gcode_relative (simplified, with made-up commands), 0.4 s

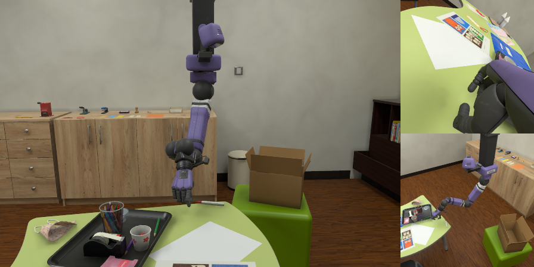R 584 -84 694, 9 7 -99, 99 -14 8, 9, tips 18 28 104, 18 67 105, 6 36 87, -8 31 78, -18 32 70. Base. Camera 1642 -82 1187, -98 4 -20, 4 100 -1

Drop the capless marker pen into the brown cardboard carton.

G91 G1 X-37.5 Y33.1 Z3.3 A4.3 B-4.2 C-3.0 S8.0
